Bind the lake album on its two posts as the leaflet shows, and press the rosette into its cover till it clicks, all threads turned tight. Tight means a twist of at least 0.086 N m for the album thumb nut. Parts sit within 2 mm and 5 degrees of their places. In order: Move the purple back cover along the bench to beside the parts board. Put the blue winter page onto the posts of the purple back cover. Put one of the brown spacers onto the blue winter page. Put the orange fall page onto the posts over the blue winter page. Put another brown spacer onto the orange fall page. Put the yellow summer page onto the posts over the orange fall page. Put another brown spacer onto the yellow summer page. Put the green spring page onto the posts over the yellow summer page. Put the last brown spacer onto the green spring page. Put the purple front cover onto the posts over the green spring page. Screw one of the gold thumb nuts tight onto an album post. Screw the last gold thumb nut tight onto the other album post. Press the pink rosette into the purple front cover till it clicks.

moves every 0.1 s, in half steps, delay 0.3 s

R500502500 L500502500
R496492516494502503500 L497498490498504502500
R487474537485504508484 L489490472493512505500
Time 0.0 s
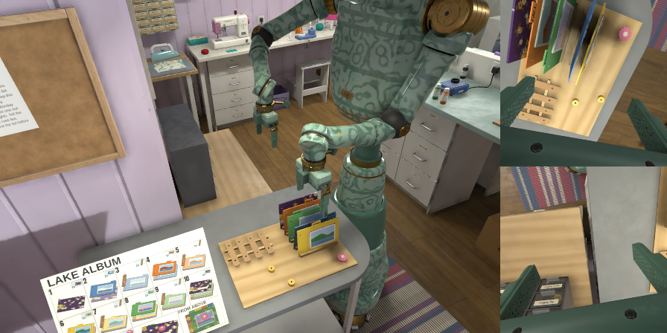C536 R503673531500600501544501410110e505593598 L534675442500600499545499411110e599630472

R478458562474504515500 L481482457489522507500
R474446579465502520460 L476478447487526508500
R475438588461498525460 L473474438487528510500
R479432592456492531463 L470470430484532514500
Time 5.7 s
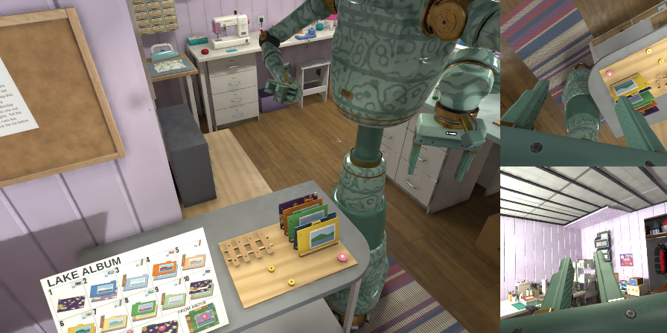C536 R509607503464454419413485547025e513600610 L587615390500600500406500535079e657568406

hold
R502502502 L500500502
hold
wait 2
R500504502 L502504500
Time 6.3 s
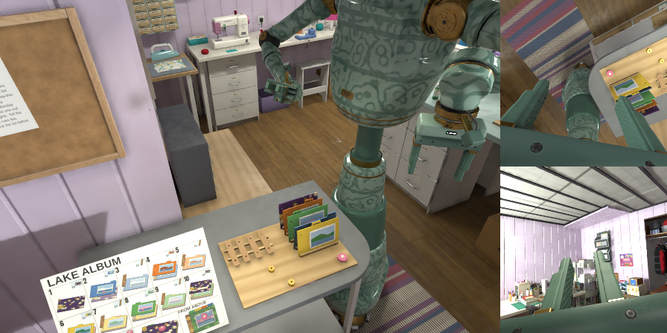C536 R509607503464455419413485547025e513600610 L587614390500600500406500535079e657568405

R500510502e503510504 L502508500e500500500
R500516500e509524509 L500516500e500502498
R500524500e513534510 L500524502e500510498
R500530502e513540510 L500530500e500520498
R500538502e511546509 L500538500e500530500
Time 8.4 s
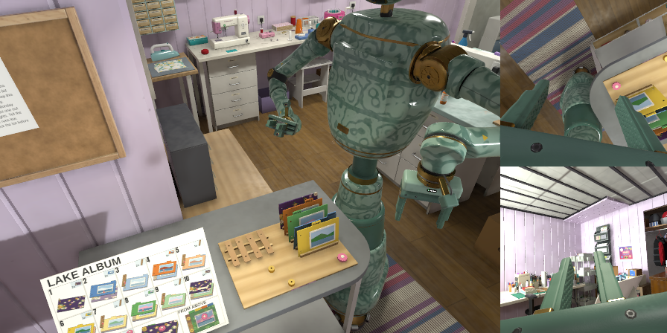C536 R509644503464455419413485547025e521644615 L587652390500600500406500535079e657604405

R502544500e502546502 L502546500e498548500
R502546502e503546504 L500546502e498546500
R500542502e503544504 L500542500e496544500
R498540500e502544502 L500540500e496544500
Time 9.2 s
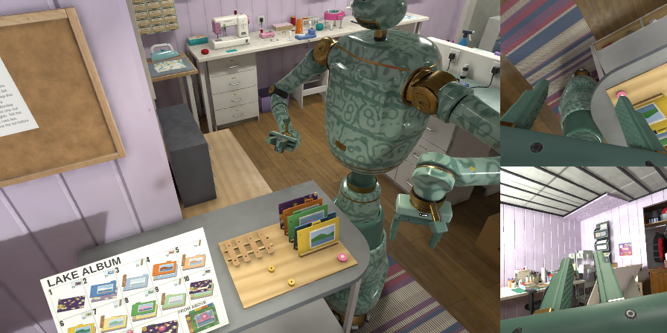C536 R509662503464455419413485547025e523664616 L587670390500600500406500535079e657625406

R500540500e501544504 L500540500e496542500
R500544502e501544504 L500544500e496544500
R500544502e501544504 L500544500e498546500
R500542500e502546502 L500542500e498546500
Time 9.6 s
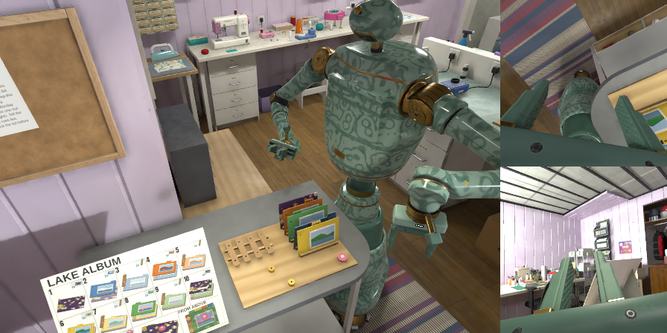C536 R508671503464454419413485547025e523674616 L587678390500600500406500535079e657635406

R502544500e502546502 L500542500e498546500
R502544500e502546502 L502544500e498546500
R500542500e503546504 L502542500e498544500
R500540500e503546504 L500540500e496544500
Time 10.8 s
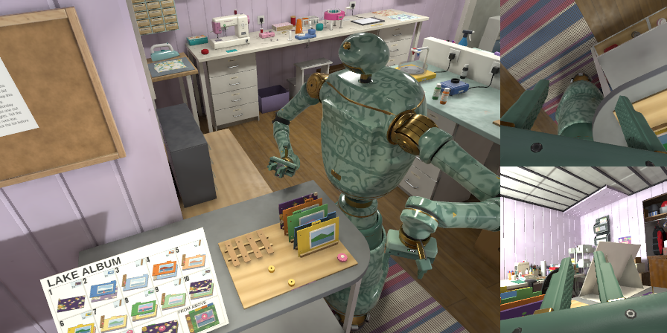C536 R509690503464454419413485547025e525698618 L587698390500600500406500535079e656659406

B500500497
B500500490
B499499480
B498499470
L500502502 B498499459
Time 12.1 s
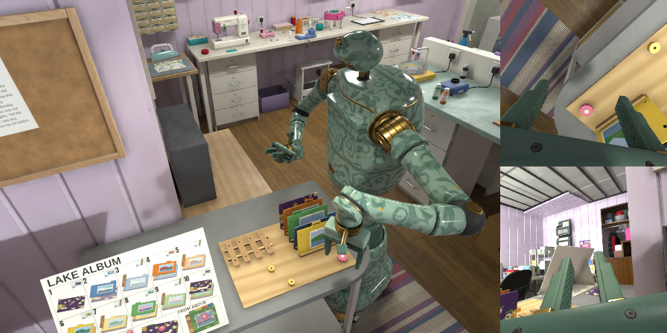C536 R506690539439454435433485573025e559699642 L542698406500600500423500564079e613659399

R502502500 B496498420
B496498422
B496498425
B497498429
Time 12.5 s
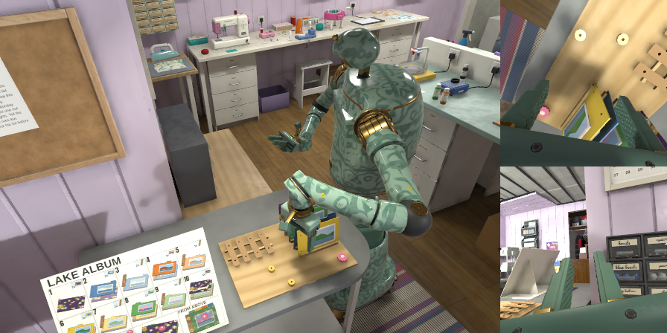C536 R510690561427454449450485585025e580699649 L518698424500600500438500578079e589659401

B497498435
B497499443
B497499451
B498499460
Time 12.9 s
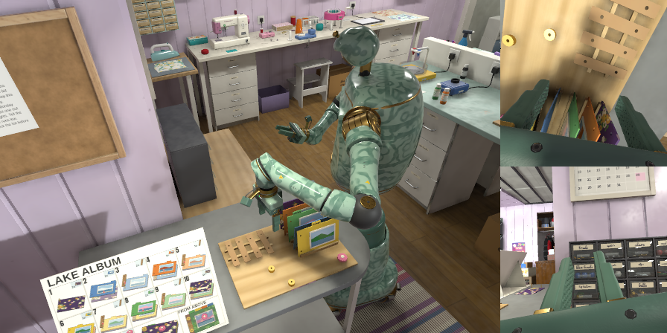C536 R520691585417454468472485595025e614699654 L495698450500600500459500591079e555659412

B499499469
B499499479
B499500490
hold
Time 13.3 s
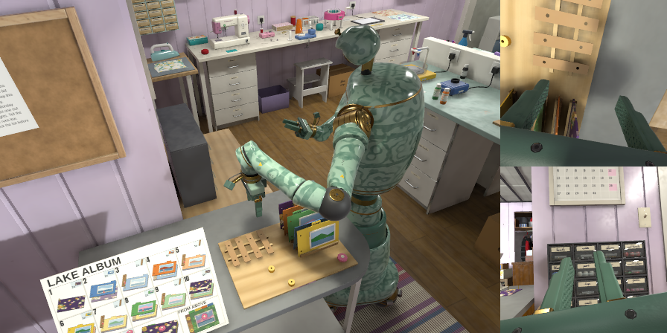C536 R528690596413454479484485598025e629699653 L486698465500600500470500596079e541659420

hold
hold
hold
hold
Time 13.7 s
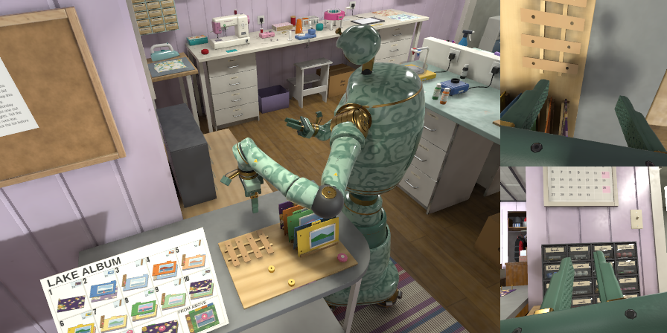C536 R529690597413454481486485598025e632699652 L485698467500600500472500596079e539659421

hold
L469496488505502509500
L436490478508502519500
L407484466512502530500
L390482460516504536500
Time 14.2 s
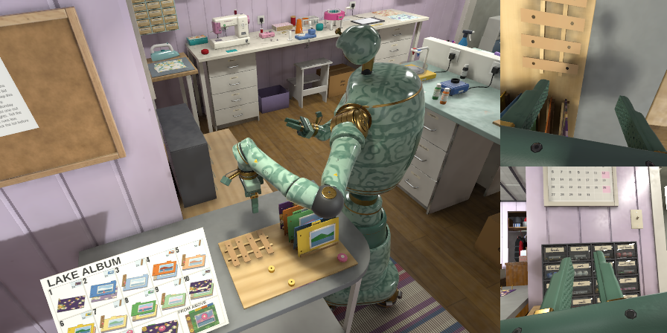C536 R529690597413454481486485598025e632699652 L485698466500600500472499596079e539660421

L380478457515504538500
L377476455515504540500
L373474454517504540500
L375476454515502540500
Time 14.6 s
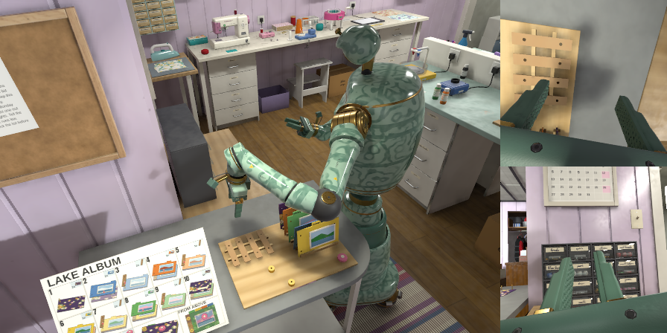C536 R529690597413454481486485598025e632699652 L467695460482598509475487596079e538664423

L381488453507500539500
L389504454497496538500
L399530453486490535500
L409554453474484531500
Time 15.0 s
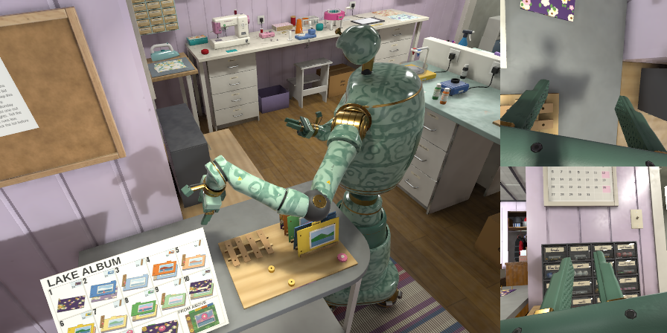C536 R529690597413454481486485598025e632699652 L438689448454586521485469594079e529669430

L420572450465480526500
L429578453459476523500
L442568461463478520500
L455554470470484516500
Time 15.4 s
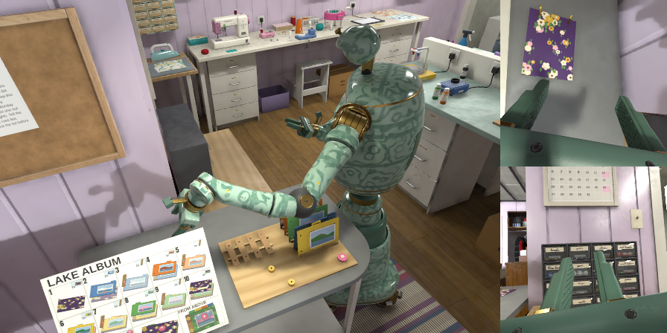C536 R529691597413454481486485598025e632699652 L418697438436576507484478596079e522675439

L474530481483490510500
L493512493493496505500
hold
hold
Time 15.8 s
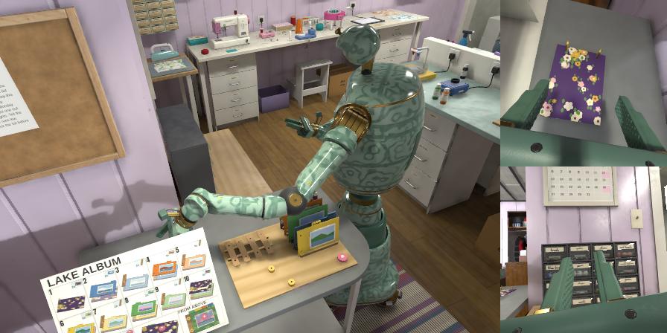C536 R529691597413454481486485598025e632699652 L407710430429568481473499596079e518679446

hold
Le499488490
Le501470476
Le500460470
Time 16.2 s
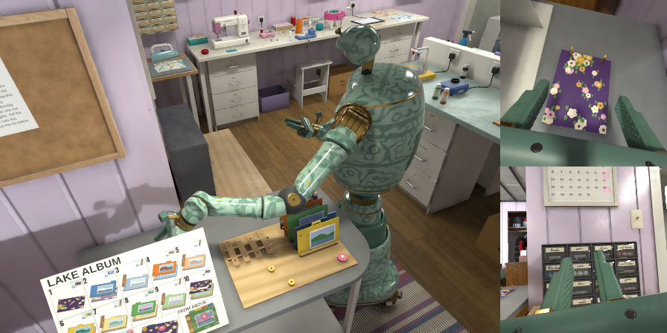C536 R529690597413454481486485598025e632699652 L406710430428566479472500596079e518679446

Le499458472
Le497458477
Le496460481
Le494464485
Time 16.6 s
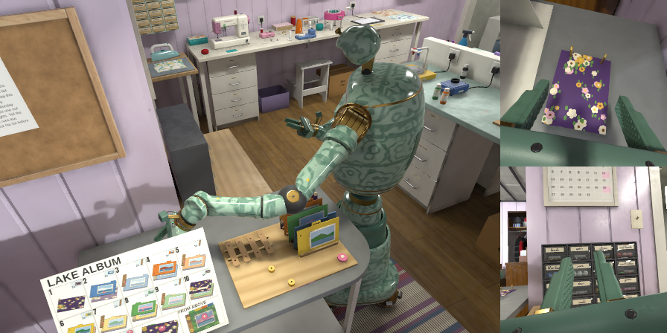C536 R529690597413454481486485598025e632699652 L406710430428566479472500596079e518674442

Le496464487
Le495464489
Le495468493
Le495472495
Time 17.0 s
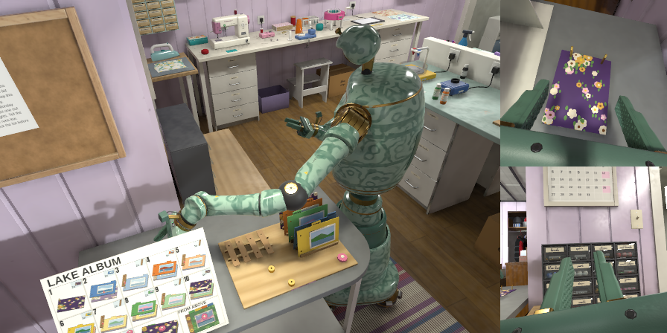C536 R529691597413454481486485598025e632699652 L406710430428566479472500596079e518666438

Le494474497
Le494474497
Le492476499
Le494478499
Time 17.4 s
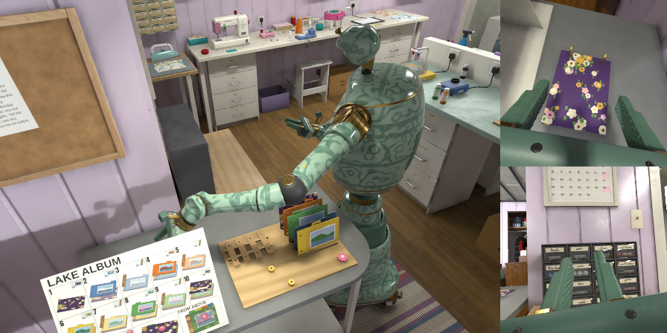C536 R529691597413454481486485598025e632699652 L406710430428566479472500596079e516658437

Le492478501
hold
hold
hold
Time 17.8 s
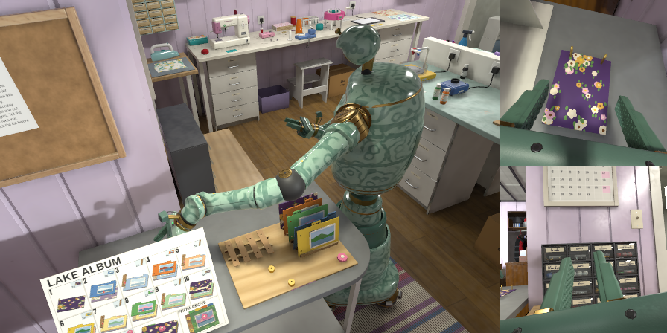C536 R529691597413454481486485598025e632699652 L406710430428566479472499596079e515654437

hold
L500520500
L500538502498500500500
L498554504
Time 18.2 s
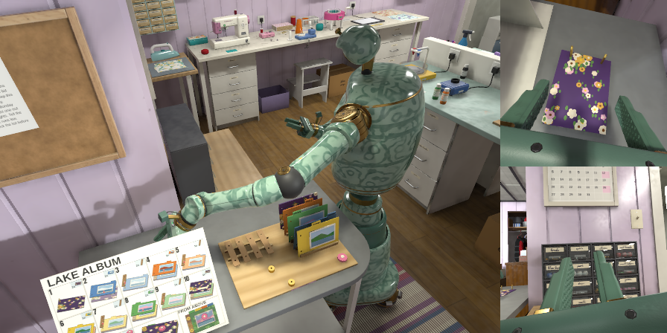C536 R529691597413454481486485598025e632699652 L406710430428566479472499596079e515653437

L498560504
L500562504
L500558502
L500546500
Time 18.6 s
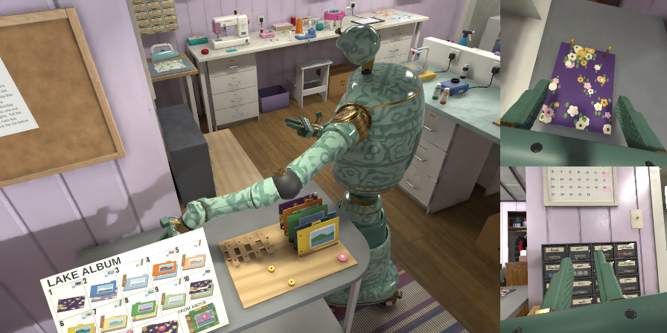C536 R529691597413454481486485598025e632699652 L406720430428566479472500596079e513658441

L500536500
L500526500
L500518500
hold
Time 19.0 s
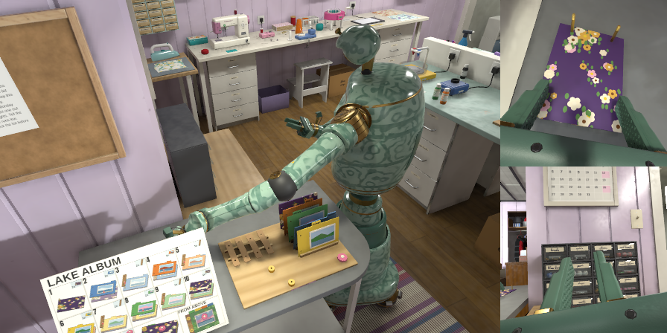C536 R529691597413454481486485598025e632699652 L406730431428566479472500596079e510663446

L500504500
hold
hold
hold
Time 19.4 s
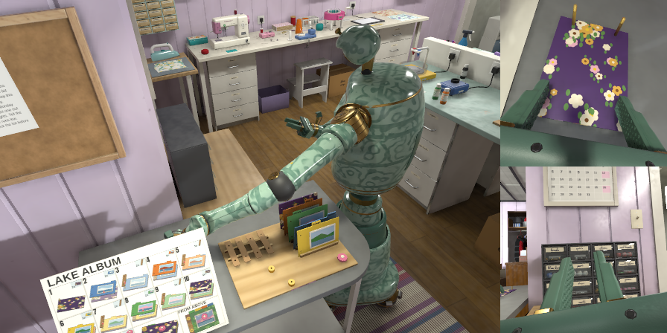C536 R529690597413454481486485598025e632699652 L406732431428566479472500596079e510665447

L500502500
L500504500
hold
L500506500
hold
L502506500
L502504498
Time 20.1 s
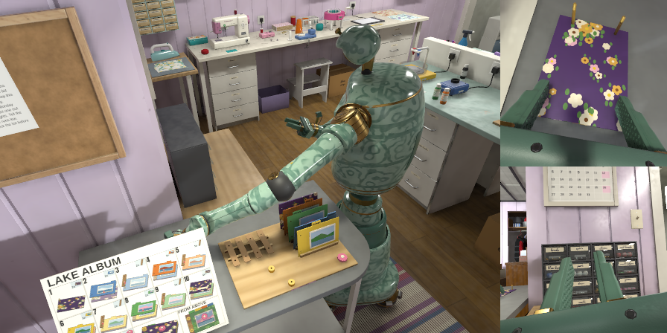C536 R529691597413454481486485598025e632699652 L405733431428566479472500596079e510665448

L500502498
hold
hold
hold
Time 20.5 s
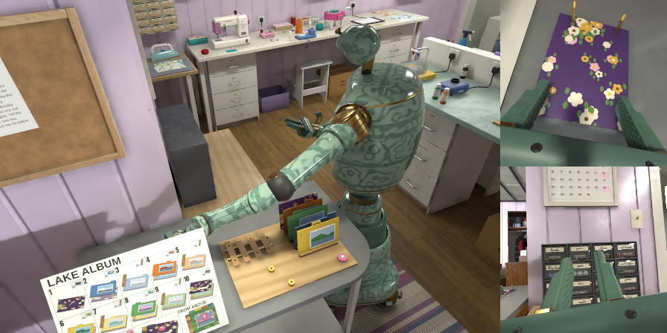C536 R529690597413454481486485598025e632699652 L406733431428566479472500596079e510665448

L500504500
hold
hold
L500506500
hold
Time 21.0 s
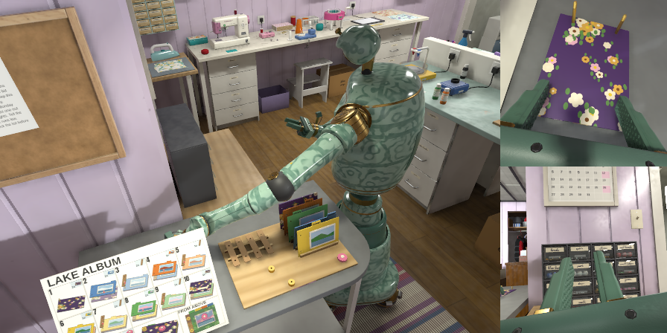C536 R529690597413454481486485598025e632699652 L405733431428566479472500596079e510666448

L502506502
L507508509500498498500
L512508518500494496500
L515508524501492494500
L517508528503492494500
L520508533503492492500
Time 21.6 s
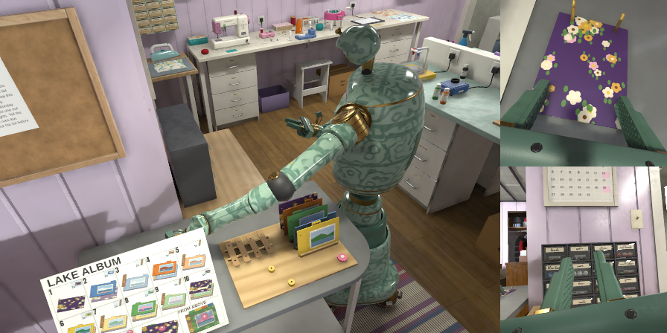C536 R529690597413454481486485598025e632699652 L407733433429566478470500595079e510665447

L522508537503490492500
L521506541503490492500
L523502541503490492500
L525502539503490492500
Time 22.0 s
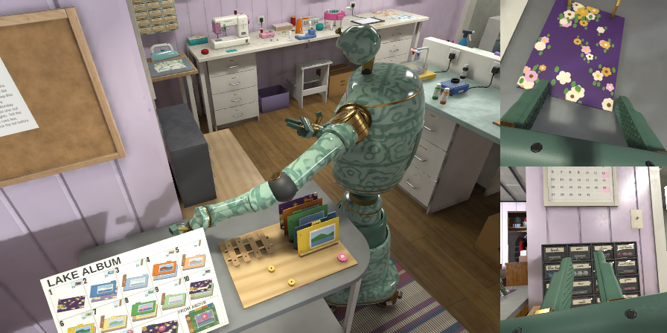C536 R529691597413454481486485598025e632699652 L410734440433570474464500593079e511664445

L523506539503488492500
L524506537503488492500
L525502539505490493500
L527502540505492493500
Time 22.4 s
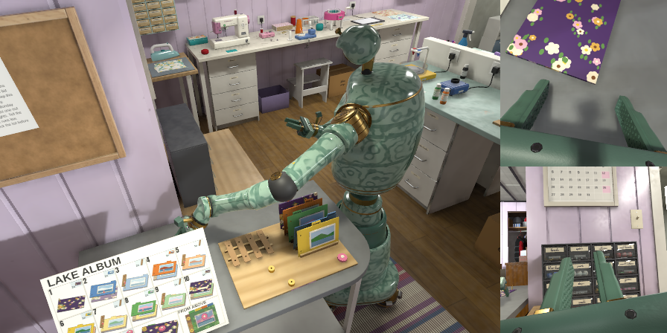C536 R529690597413454481486485598025e632699652 L415734448439574470457500590079e511663445

L528502538505490491500
L526502537505490491500
L526502537505490491500
L528504536505490493500
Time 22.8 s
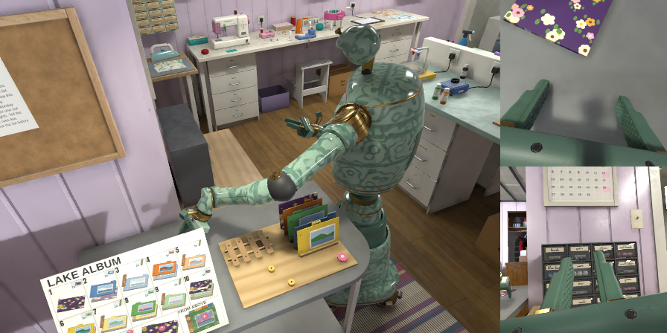C536 R529690597413454481486485598025e632699652 L421735456445578468450500586079e510663446

L528502534505490493500
L524502531503490492500
L521502527503492492500
L517502522503494494500
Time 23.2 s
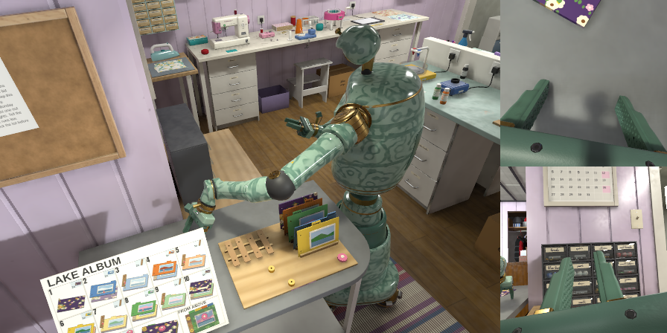C536 R529690597413454481486485598025e632699652 L425735463451581468444500583079e510663447

L516502520503494494500
L511502511
hold
hold
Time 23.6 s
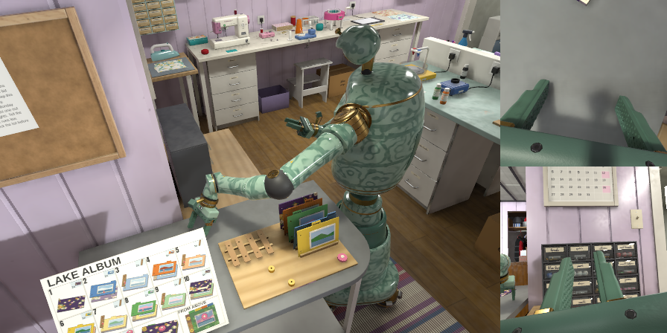C536 R529690597413454481486485598025e632699652 L430735469458584467439500579079e509664449

hold
L499480494500500502510
L498454486497502506513
L496432465495506511500
L495418445490508517500
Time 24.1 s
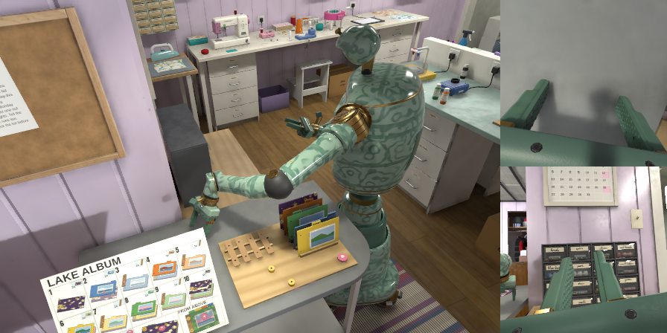C536 R529691597413454481486485598025e632699652 L430734470458585467439501579079e509664449

L493412425485510522500
L493410412482512528500
L491410410484514530500
L491412412484514528500
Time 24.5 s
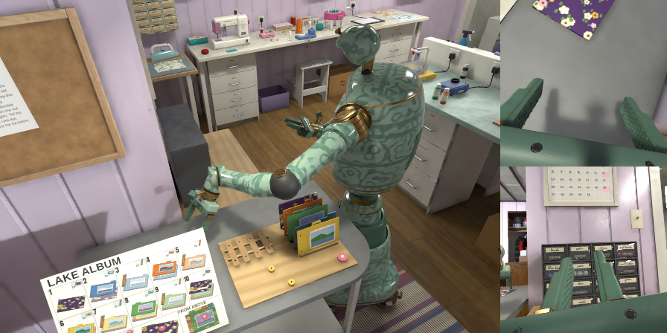C536 R529690597413454481486485598025e632699652 L429716458446576464443500583092e515655437

L493424425485512524500
L495442441487508521500
L496468467
L499490488498502504500
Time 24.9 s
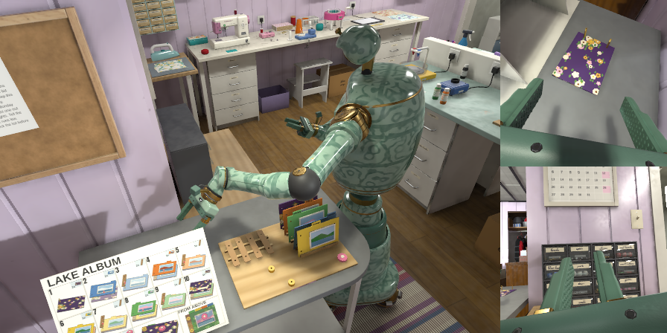C536 R529690597413454481486485598025e631699652 L428697440429559462452499588092e527646426

hold
hold
L500504500
R500512500e504512497 L500512500e498508502
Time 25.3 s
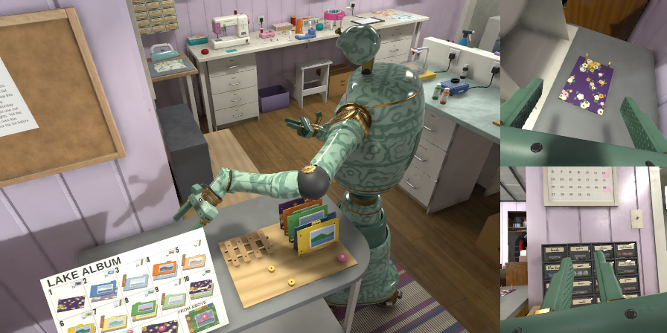C536 R529691597413454481486485598025e632699652 L427693436425554461454500589092e530644424

R500526500e509532491 L500528500e498520502
R500542502e511548489 L500542500e496532501
R500554502e509554491 L498554500e494536501
R500556500e507552493 L500554500e494536503
R500548500500500500500e504548497 L502548500e496532501
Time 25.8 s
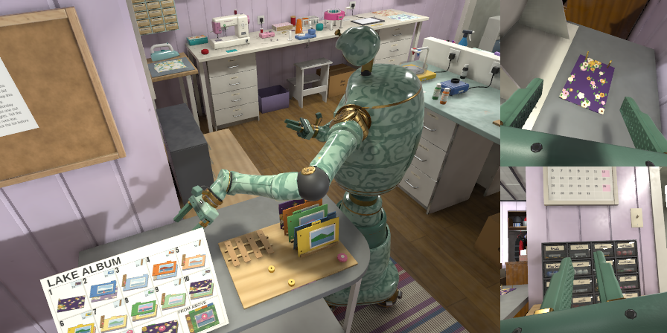C536 R529694597413454481486485598025e633704650 L427697436425554461454500589092e529648424

R500544500e504546499 L500542500500500500500e496528501
R500544500e504546499 L500544500e494528503
R500542500e504544499 L500542498e496526501
R502540500e504542499 L502540498e496522501
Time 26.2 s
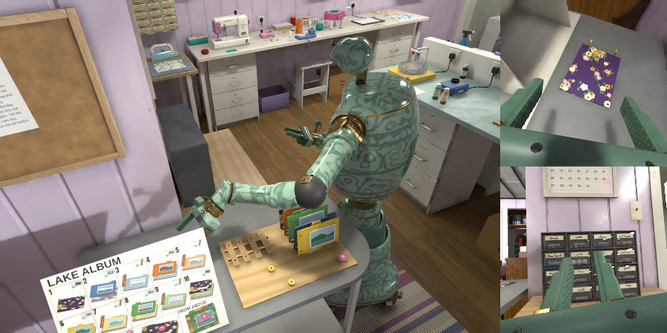C536 R529705597413455481486485598025e634715649 L427707436425554461454500589092e528655425

R502538500e504542499 L502538500e496516503
R502532500e504542500 L502530500e496510503
R502518500e504534500 L502516498e498500504
Re504516499 Le500492502
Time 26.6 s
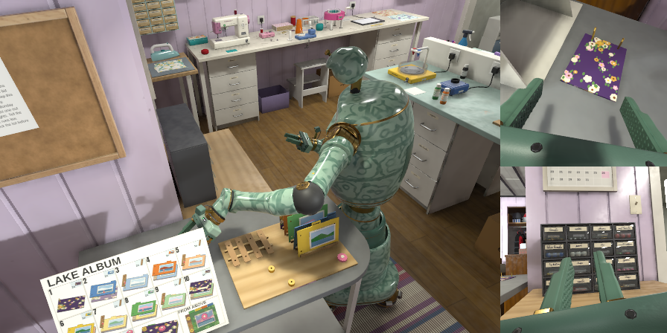C536 R529714597413455481486485598025e635725649 L427716436425554461454500589092e527660425

R502500498
hold
hold
hold
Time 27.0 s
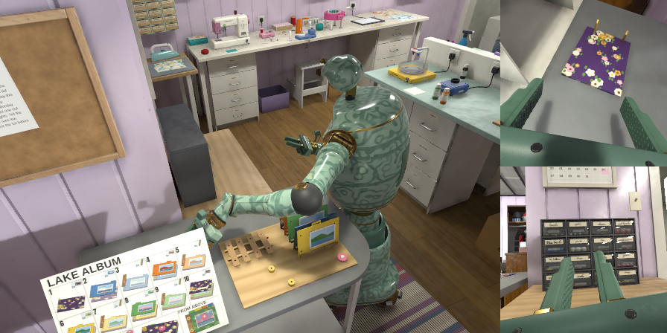C536 R529716597413454481486485598025e636729649 L427719436425554461454500589092e526660426

B499503495
B495510483
B490520467
B487528454
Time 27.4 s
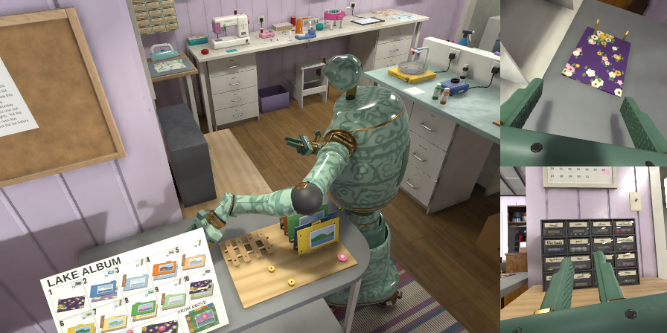C536 R529716597413455481486485598025e636729648 L427719436425554461454500589092e526660426

B486531449
B487528453
B490522464
B495512481
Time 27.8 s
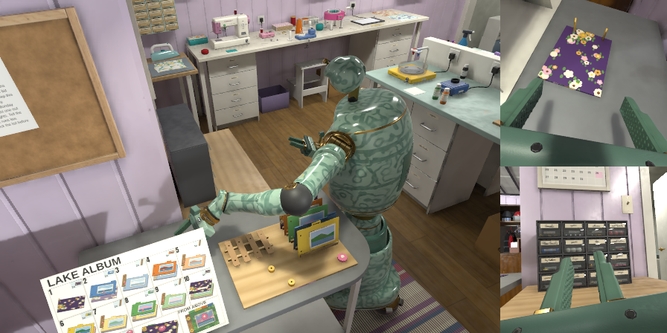C536 R536716595412454490496485599025e648729633 L417719446422554470464500593092e512660426

hold
hold
hold
hold
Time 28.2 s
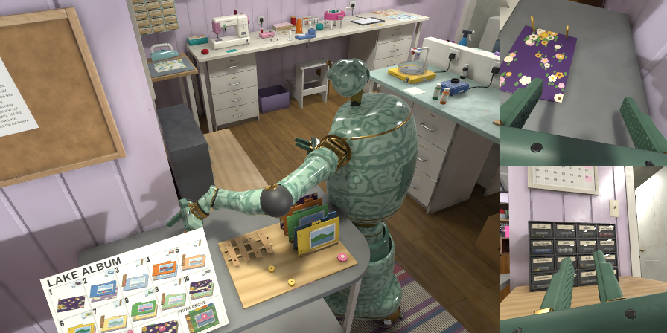C536 R540716593411455498505485599025e655729624 L409719455419554477472500596092e505660426

hold
hold
hold
L486504482500500502500
